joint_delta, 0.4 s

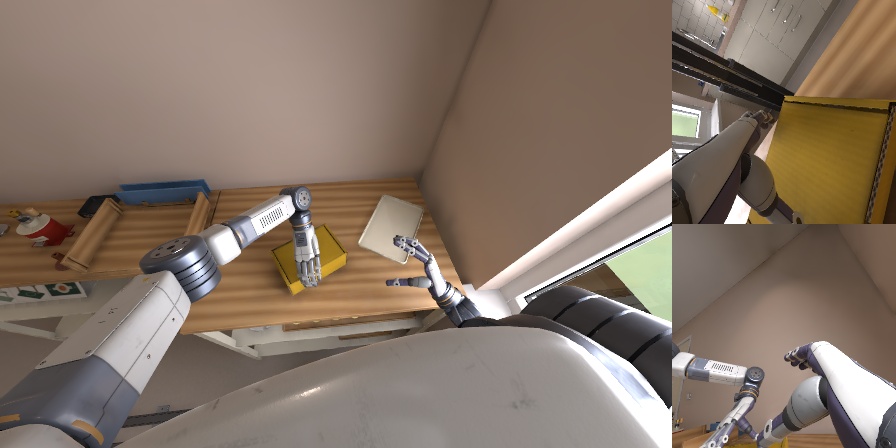R joints -39 25 7 103 -10 60 76, 329 -247 217, 56 82 -8, 51 -27 82, 96, tips 15 -12 123, 21 105 124, 4 106 126, -12 107 122, -28 103 103. L joints 61 -4 -87 44 94 -96 -157, 474 -51 78, -3 -28 -96, 94 -34 7, 96, tips 15 37 106, 21 -130 107, 4 -130 108, -12 -131 104, -30 -123 86. Torso joints 857. Base. Head -18 53. Camera 121 -22 740, 57 -18 -80, -30 -95 0

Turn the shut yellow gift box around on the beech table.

R500500500501499499499500t500501500i500500500m500500500r500500500l500502499 L516592541673527479631500t500500500i500500500m500500500r500500500l500499498 B500500500 E500500
